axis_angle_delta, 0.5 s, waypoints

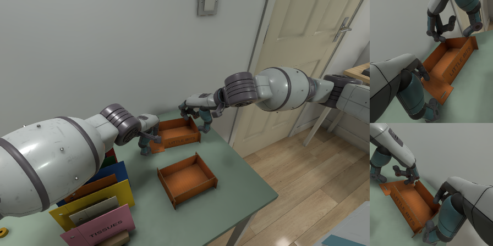R 670 16 55, 13 5 -99, 94 32 13, 32, tips 23 22 137, 24 95 139, 9 54 93. L 691 182 9, 10 -8 -99, -77 62 -13, 34, tips 22 -20 138, 23 -95 139, 8 -55 93. Camera 202 318 526, 67 -38 -64, -47 -88 4

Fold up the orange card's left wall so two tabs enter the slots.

right position: 0.1 0.0 -0.9; rotation: 0.23 -0.93 -0.29 0.6; gripper: 3.6; thumb: 0.3 -0.5 0.3; index: 0.0 0.0 0.0; middle: 0.0 0.0 0.0
left position: -0.1 -0.8 1.6; rotation: -0.21 0.13 0.97 0.5; gripper: 3.2; thumb: 0.6 -0.1 -0.1; index: 0.0 0.0 0.0; middle: 0.0 0.0 0.0
